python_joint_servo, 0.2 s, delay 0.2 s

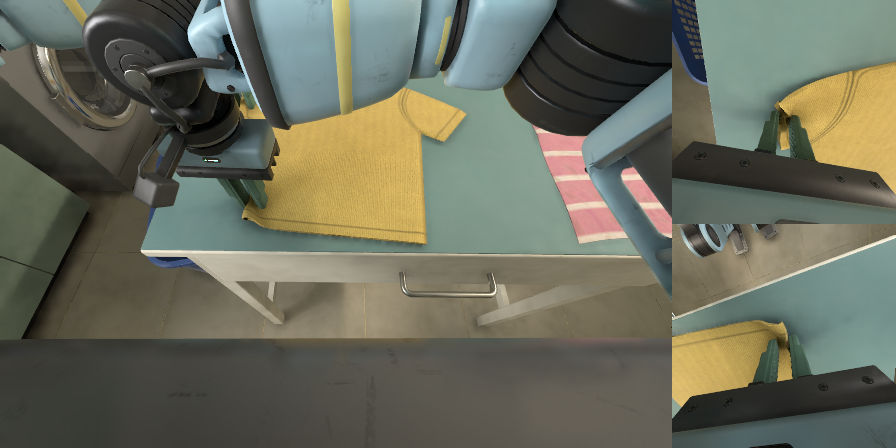R joints 135 -8 -95 83 -80 89 -84, 438 119 813, 0 -6 -100, 10 99 -6, 16. L joints 131 25 -93 69 96 -89 38, 644 163 815, 0 -6 -100, -11 -99 6, 16. Torso joints 256. Base. Head 0 62. Camera 223 0 1136, 47 0 -88, 0 -100 0
right.servo_j([2.361, -0.142, -1.652, 1.447, -1.396, 1.551, -1.465])
right.gripper.move(0.016)
left.servo_j([2.281, 0.439, -1.616, 1.205, 1.684, -1.547, 0.658])
left.gripper.move(0.016)
torso.move(0.256)
base.move(0.000, 0.000, 0.000)
head.move(-0.002, 1.080)

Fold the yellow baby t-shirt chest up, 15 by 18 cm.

right.servo_j([2.357, -0.134, -1.656, 1.455, -1.401, 1.546, -1.465])
right.gripper.move(0.008)
left.servo_j([2.280, 0.432, -1.616, 1.205, 1.681, -1.545, 0.665])
left.gripper.move(0.006)
